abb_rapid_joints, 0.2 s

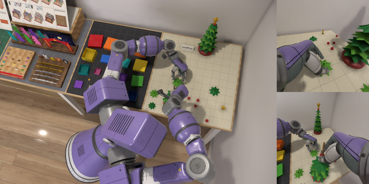R joints 144 12 -104 118 64 -48 112, 400 177 228, -16 42 -89, 94 35 0, 4, tips 15 32 125, 15 60 126, 6 44 68, -10 42 61. L joints 73 68 -56 79 127 -63 -34, 478 308 43, -32 -48 -82, -83 56 0, 22, tips 15 -21 125, 15 -72 126, 7 -44 74, -10 -40 66. Torso joints 392. Base. Camera 191 -259 1437, 2 37 -93, 96 -25 -8
T_ROB_R: MoveAbsJ [144.1,12.4,-103.9,118.1,64.0,-48.3,111.7], vmax, fine, tool0;
T_ROB_R: g_MoveTo 4.4;
T_ROB_R: Set_thumb [15.2,32.4,124.8];
T_ROB_R: Set_index [15.5,59.9,125.9];
T_ROB_R: Set_middle [6.0,43.6,68.3];
T_ROB_R: Set_ring [-10.0,41.5,60.7];
T_ROB_L: MoveAbsJ [73.3,68.5,-56.2,78.6,127.1,-62.6,-34.0], vmax, fine, tool0;
T_ROB_L: g_MoveTo 22.1;
T_ROB_L: Set_thumb [14.9,-20.9,124.5];
T_ROB_L: Set_index [14.8,-72.5,125.8];
T_ROB_L: Set_middle [6.6,-43.6,74.4];
T_ROB_L: Set_ring [-9.9,-40.0,65.6];
Set_torso [391.5];
Set_base [0.0,0.0,0.0];

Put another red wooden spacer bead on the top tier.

T_ROB_R: MoveAbsJ [140.1,11.6,-106.3,118.8,56.8,-48.7,115.5], vmax, fine, tool0;
T_ROB_R: g_MoveTo 0.5;
T_ROB_R: Set_thumb [17.2,39.4,122.8];
T_ROB_R: Set_index [16.4,53.2,124.1];
T_ROB_R: Set_middle [5.9,43.5,68.1];
T_ROB_R: Set_ring [-9.9,41.6,60.6];
T_ROB_L: MoveAbsJ [73.3,68.5,-56.2,78.6,127.2,-62.6,-34.0], vmax, fine, tool0;
T_ROB_L: g_MoveTo 21.7;
T_ROB_L: Set_thumb [15.0,-21.0,124.5];
T_ROB_L: Set_index [14.8,-71.5,125.7];
T_ROB_L: Set_middle [6.6,-43.7,74.6];
T_ROB_L: Set_ring [-9.9,-40.8,65.9];
Set_base [-0.1,-0.1,0.0];
